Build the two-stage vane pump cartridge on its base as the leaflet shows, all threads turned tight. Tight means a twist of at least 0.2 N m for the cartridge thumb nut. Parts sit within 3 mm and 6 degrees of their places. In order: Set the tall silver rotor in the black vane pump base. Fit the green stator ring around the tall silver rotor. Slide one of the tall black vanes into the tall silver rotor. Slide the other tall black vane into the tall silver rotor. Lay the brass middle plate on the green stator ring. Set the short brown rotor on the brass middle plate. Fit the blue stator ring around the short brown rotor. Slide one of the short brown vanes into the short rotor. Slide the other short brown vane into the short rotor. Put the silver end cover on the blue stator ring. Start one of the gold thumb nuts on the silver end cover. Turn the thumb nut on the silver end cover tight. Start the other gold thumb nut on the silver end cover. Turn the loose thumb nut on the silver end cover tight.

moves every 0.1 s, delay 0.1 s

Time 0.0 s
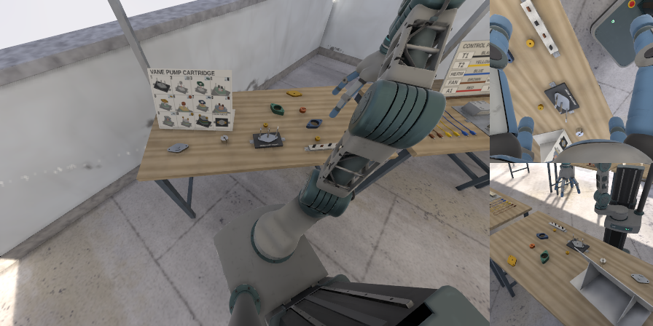C556 R593587367500600500409500458160t500407658i593500658m500593658r407500658e563548307

hold
R500497500
R500490500e500491500
R500482500e500482500
R500477500e500477500
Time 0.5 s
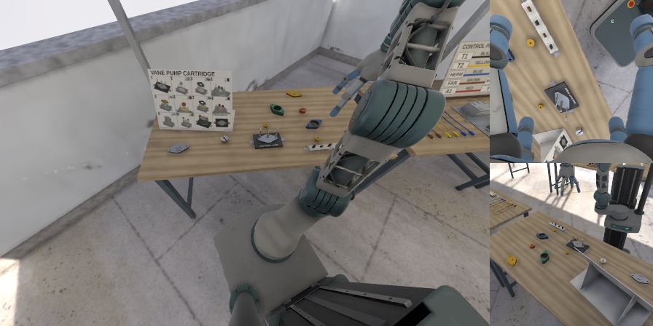C556 R593586367500600500409500458160t500407658i593500658m500593658r407500658e563548307

R500477500e500478500
R500480500e500478499
R500487500e499483499
Re500492499
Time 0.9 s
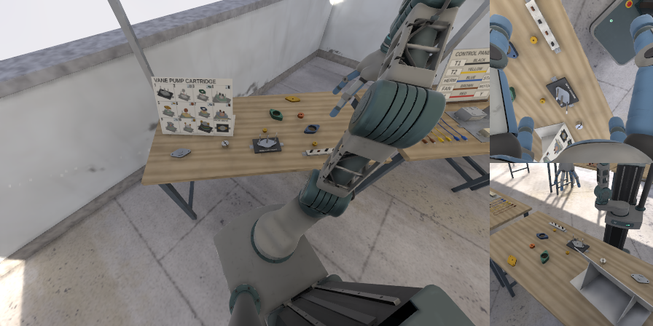C556 R593587367500600500409500458160t500407658i593500658m500593658r407500658e563549307

hold
hold
hold
hold
B501500497
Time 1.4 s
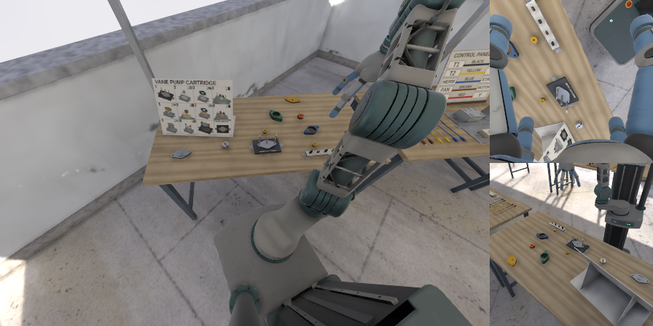C556 R593587367500600500409500458160t500407658i593500658m500593658r407500658e563548307

B503500488
B505500473
B508500458
R501500499 B511499447
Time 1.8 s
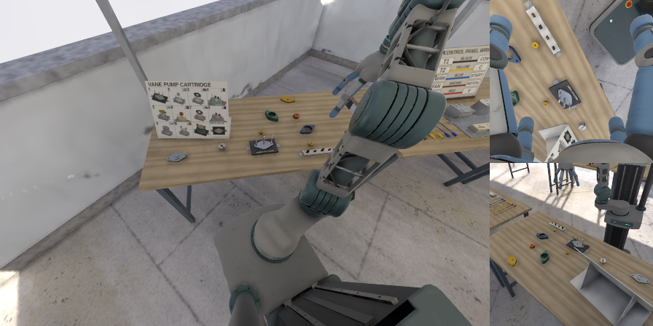C556 R593587367500600500409500458160t500407658i593500658m500593658r407500658e562548307

B514499438
B515499433
B515499430
B515499429
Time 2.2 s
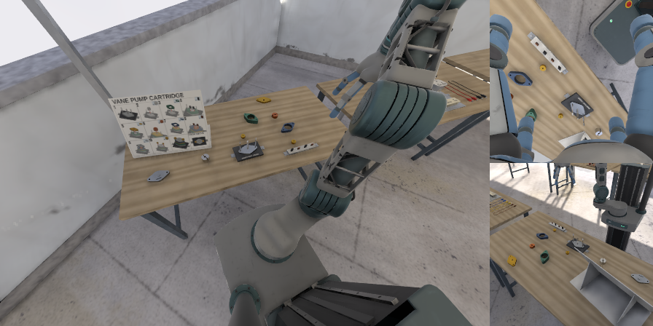C556 R593587367500600500409500458160t500407658i593500658m500593658r407500658e563548307

B515499432
B514499438
B511499447
B509499459
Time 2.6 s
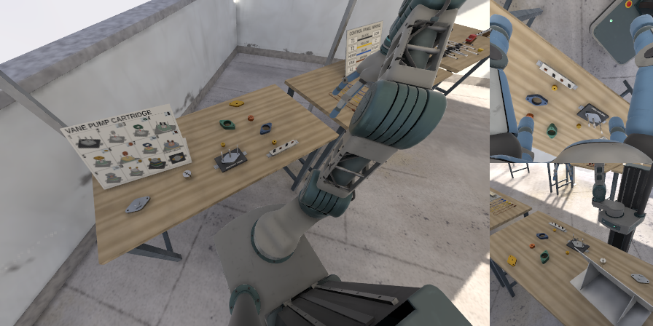C556 R593587367500600500409500458160t500407658i593500658m500593658r407500658e563548307

B506500472
B503500486
R499500501
hold
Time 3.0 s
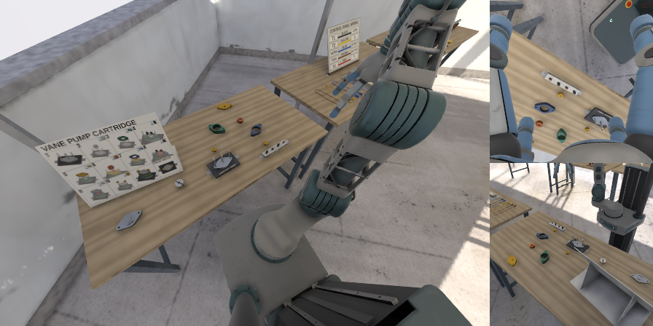C556 R593587367500600500409500458160t500407658i593500658m500593658r407500658e563548307

hold
hold
R498500500t500501500i499500500m500499500r501500500
R490502503t500512500i488500500m500488500r512500500
R478504507501500499500
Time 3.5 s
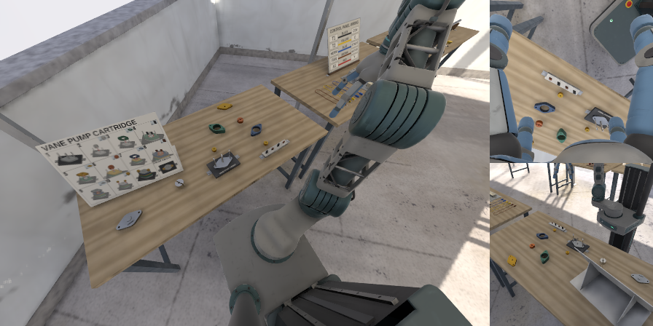C556 R592587367500600500409500458160t500407658i593500658m500593658r407500658e562548307

R462507511503500498500t500511500i489500500m500489500r511500500
R451509513506500497500t500510499i490500499m500490499r510500499
R453509511507500498500t500511500i489500500m500489500r511500500
R462507508507500498500t500511500i489500500m500489500r511500500
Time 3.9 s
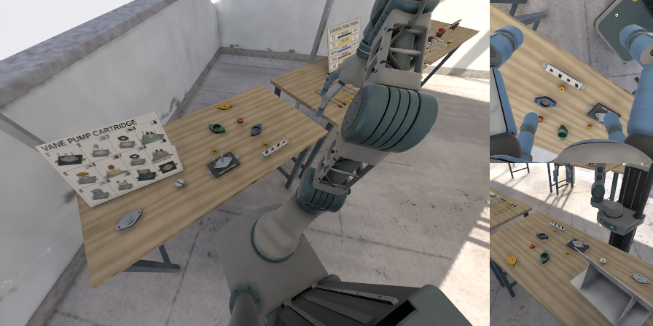C556 R576591372503600505410505458135t500423658i578500658m500578658r422500658e555548301

R469507507507501498500t500512500i489500500m500489500r511500500
R468507507507501499500t500511500i489500500m500489500r511500500
R467508506507500500500t500511500i489500500m500489500r511500500
R469508504507500500500t500512500i489500500m500489500r511500500e445506499
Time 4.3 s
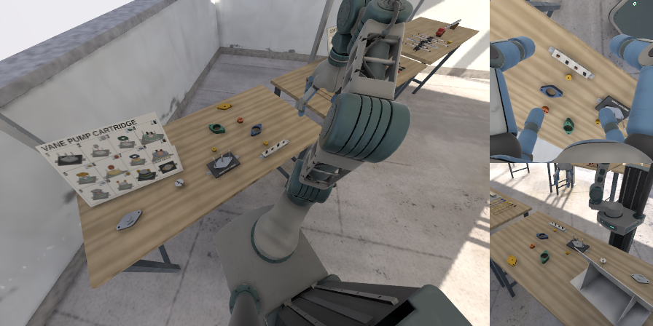C556 R562593375506599516409512460109t500437658i565500658m500565658r435500658e540549299

R470507503508500499500t500512500i489500500m500489500r511500500e443507498
R468507503508500499500t500512500i488500500m500489500r512500500e449509491
R458510502510500501500t500512500i488500500m500488500r512500500e457513478
R447513501512500503500t500511500i488500500m500488500r512500500
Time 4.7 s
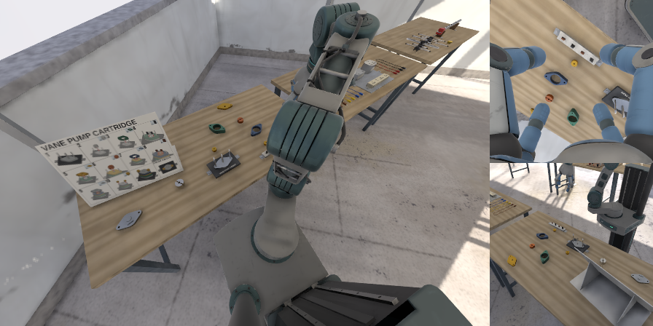C556 R548597377506596527409517461082t500451658i552500658m500553658r448500658e518553294

R440515500513500504500t500506500i489500500m500488500r511500500
R439516498511499506500t500504500i494500500m500494500r506500500
R440517496508499508500t500503499i497500499m500497499r503500499
R440517494506499509500t500501500i498500500m500498500r502500500
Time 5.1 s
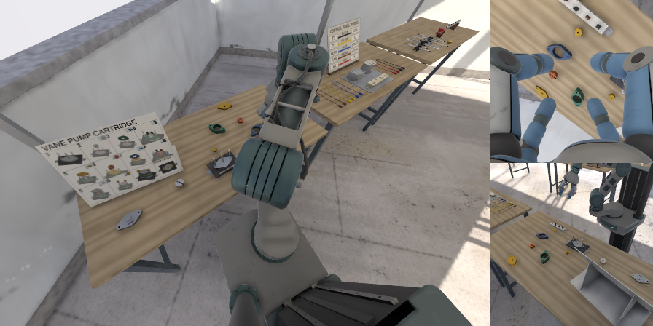C556 R526602377500591542409517463063t500460658i542500658m500542658r458500658e510559283

R440518492503499509500
R441518489501498509500
R442519487499498509500i499500500m500499500r501500500
R442519485497498510500
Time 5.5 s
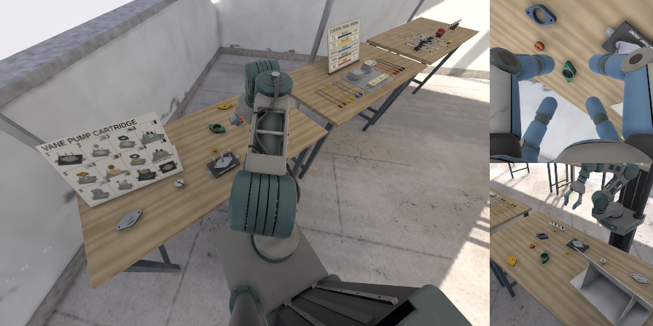C556 R498611372487588547408506462060t500461658i540500658m500540658r460500658e508564271

R443520483495498510500
R445521481494497509500
R446522479492497508500
R446522477491498506500e498485511
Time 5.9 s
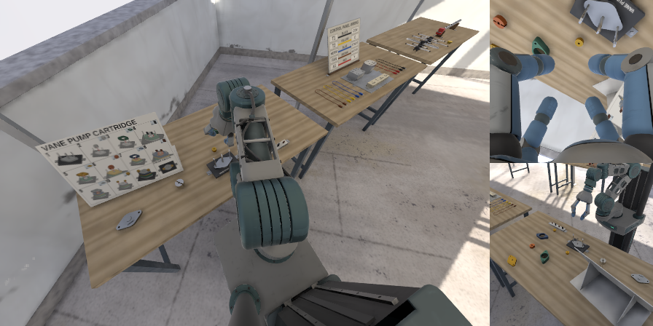C556 R473620364474588539409491460060t500461658i540500658m500540658r460500658e511561271

R447523476490499504500e493482515
R448525474490499502500
R450527473490499500500
R453529472491499498500
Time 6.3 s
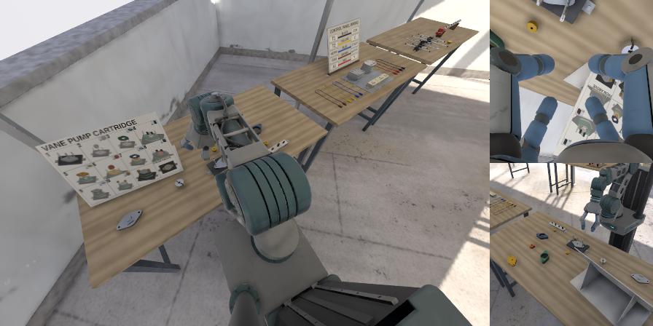C556 R451630353470592526410482461060t500461658i540500658m500540658r460500658e507553279

R456532472494499498500
R460534473496500498500
R469535478497500498500
R479533485
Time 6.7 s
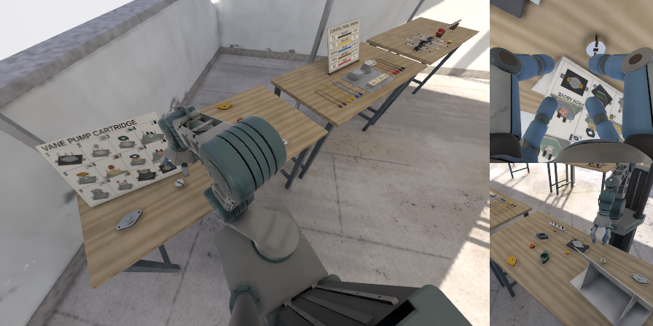C556 R433644341474595517409482462060t500461658i540500658m500540658r460500658e496548288

R489526492
R496518497500500500500
R499509499
hold
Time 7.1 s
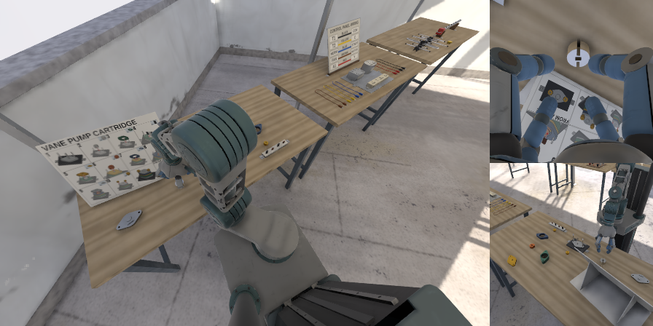C556 R429655338475595516409482462060t500461658i540500658m500540658r460500658e489547292

hold
hold
hold
R500500500
R499501500499500499500
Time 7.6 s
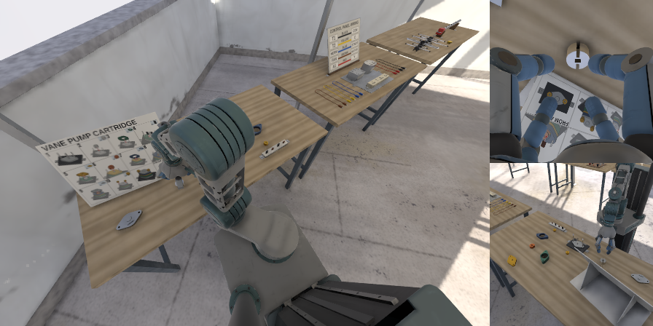C556 R429655338475595516409482462060t500461658i540500658m500540658r460500658e489547292

R496505501496500494500
R493511502493499489500
R491518503491499485500
R490523503490500485500
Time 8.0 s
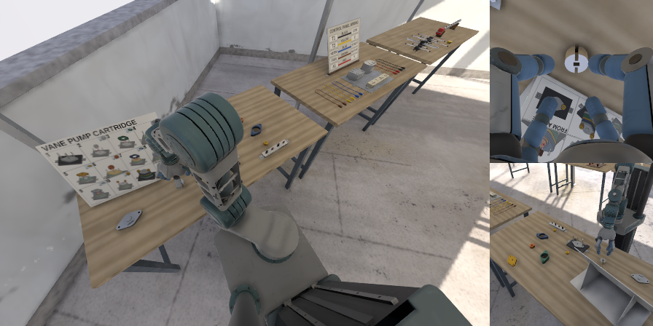C556 R427657338483598511408488462060t500461658i540500658m500540658r460500658e483548296

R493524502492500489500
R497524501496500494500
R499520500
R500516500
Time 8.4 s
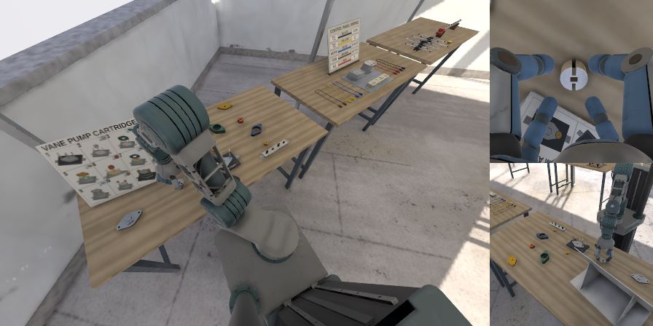C556 R425668338500600500407500463060t500461658i540500658m500540658r460500658e467553308

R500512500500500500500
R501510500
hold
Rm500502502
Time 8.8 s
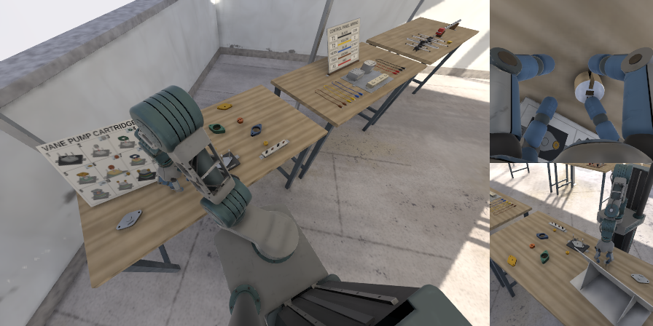C556 R424671338498600499407498463058t500461658i540500658m500537656r460500658e465554310

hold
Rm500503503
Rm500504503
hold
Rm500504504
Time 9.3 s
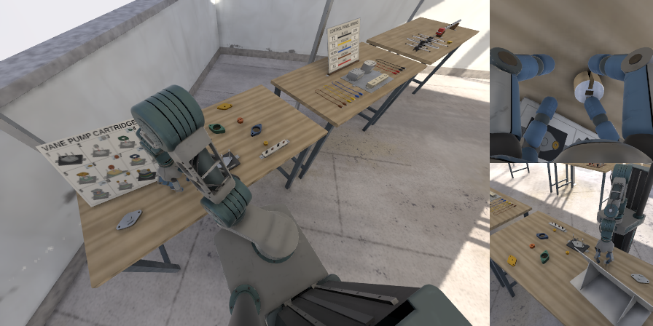C556 R424671338497600499407497463058t500461658i540500658m500538656r460500658e466553310

R502504500m500505504
R502498500502501498500
R501493498504502502500m500505503
R500490496507503507500
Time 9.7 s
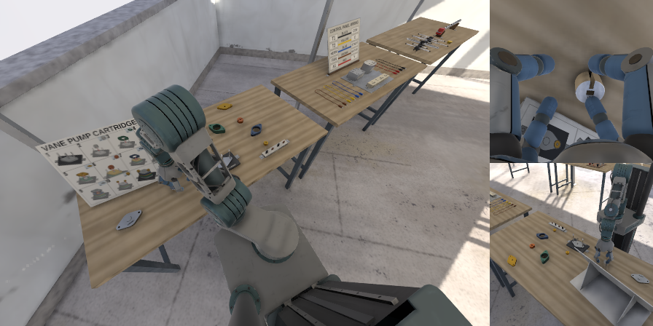C556 R425670338497600500407497464061t500461658i540500658m500541659r460500658e467553309

R499488493508504510500m500499499
R498489490507505511500m500498498
R497492490506504510500m500497498
R497495490505503508500
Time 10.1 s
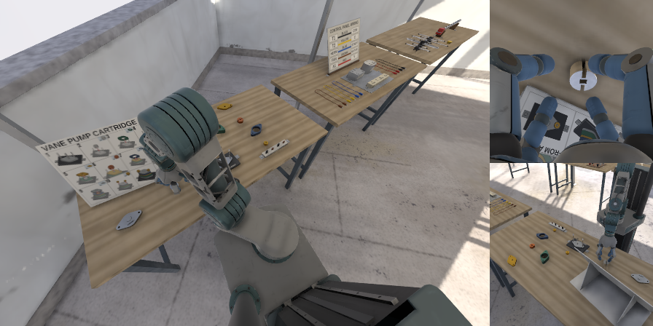C556 R423665335481597512406486469060t500461658i540500658m500540658r460500658e476549299

R498497493503502506500
hold
hold
hold
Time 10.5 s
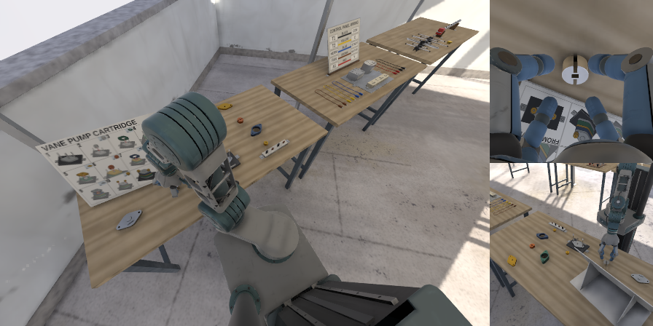C556 R423665333476596515406481470060t500461658i540500658m500540658r460500658e478548296

R497501502497500495500
R493502504494500489500
R491503505492500487500
R491504505492500487500
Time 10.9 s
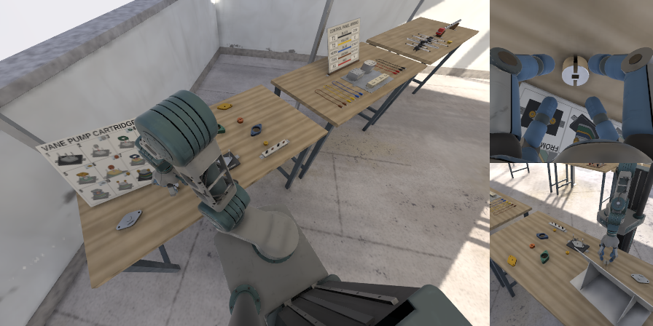C556 R421665334486599510405489471060t500461658i540500658m500540658r460500658e474549299

R493506504493500489500
R495509503495500492500
R497513501
R500514501499500499500
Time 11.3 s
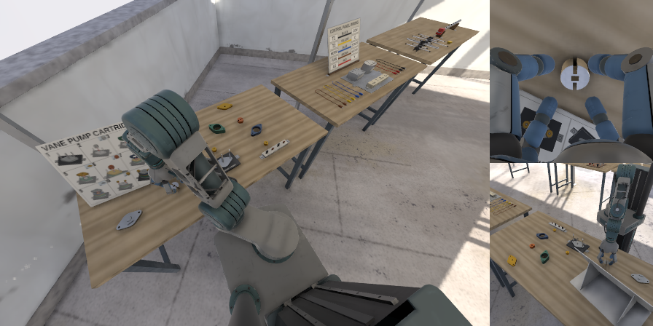C556 R419668335500600501404500471060t500461658i540500658m500540658r460500658e464553306

R501513500
R500510500
R500505500
hold
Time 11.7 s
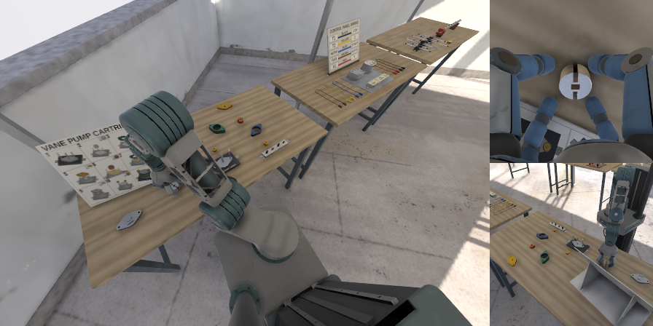C556 R419673335501600500404501471060t500461658i540500658m500540658r460500658e460556308

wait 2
R500501500
R500504500
R500506500
R500506500
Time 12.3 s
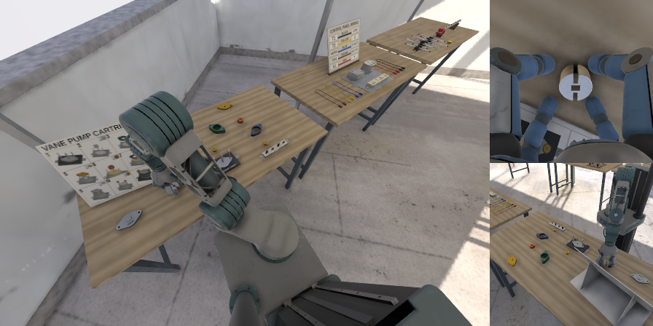C556 R419674335500600500404500471060t500461658i540500658m500540658r460500658e460556309

R501505500
R500505500
R500506500
R500506500
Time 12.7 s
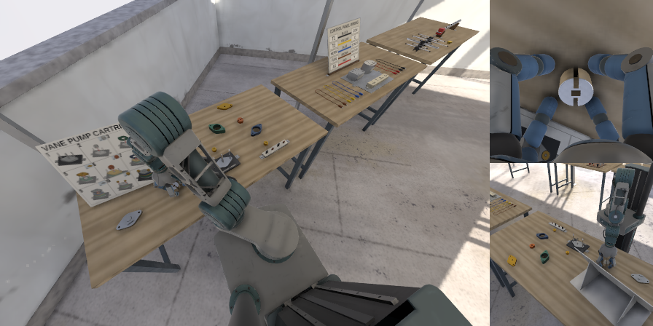C556 R419676335500600500404501471060t500461658i540500658m500540658r460500658e459557309

R500500500
hold
hold
hold
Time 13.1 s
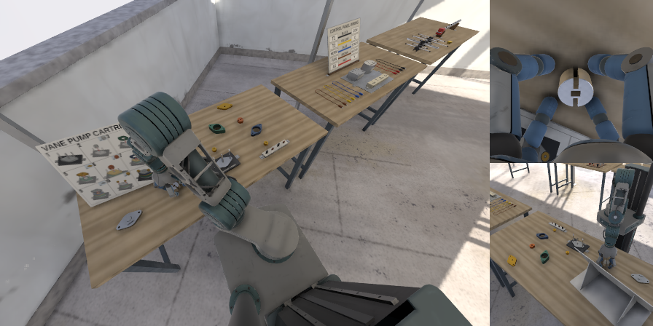C556 R419677335500600500404500471059t500461658i539500658m500539658r460500658e459557310

hold
hold
Rt500506500i495500500m500495500r506500500
hold
Rt500506500i495500500m500495500
